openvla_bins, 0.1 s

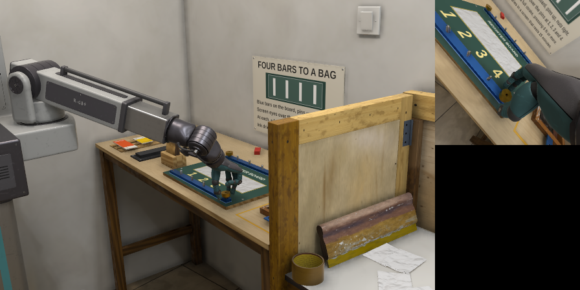R 25 150 1566, 4 96 28, 64 -24 73, 40, tips 15 20 122, 24 75 123, 6 75 123, -8 31 78, -19 32 71. Base. Camera 645, -4 -96 -29

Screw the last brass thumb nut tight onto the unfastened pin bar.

128 128 128 126 95 117 111 128 128 128 128 128 128 128 128 128 128 128 128 128 128 128 128 128 128
